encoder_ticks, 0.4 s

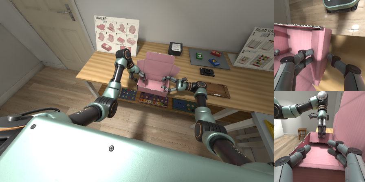R joints 31 8 51 92 -95 -14, 565 -78 76, 0 100 -7, 99 1 11, 42, tips 0 -30 145, 12 28 147, -12 28 146. L joints 33 -5 78 26 -108 -79, 576 93 49, 1 -47 -88, 0 88 -47, 34, tips 0 29 147, 12 -22 147, -12 -24 148. Torso joints 671. Base. Head 13 57. Camera 118 16 619, 53 12 -84, 22 -97 0
2400,2137,2629,3097,972,1884,42,0,-30,145,12,28,147,-12,28,146,2426,1995,2934,2339,822,1152,34,0,29,147,12,-22,147,-12,-24,148,671,0,0,2048,2196,2700

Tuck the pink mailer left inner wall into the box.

2405,2137,2588,3104,967,1841,43,0,-31,146,12,28,147,-12,29,146,2416,1943,2922,2190,844,1081,24,0,22,145,12,-19,147,-12,-20,147,670,0,0,2048,2196,2700
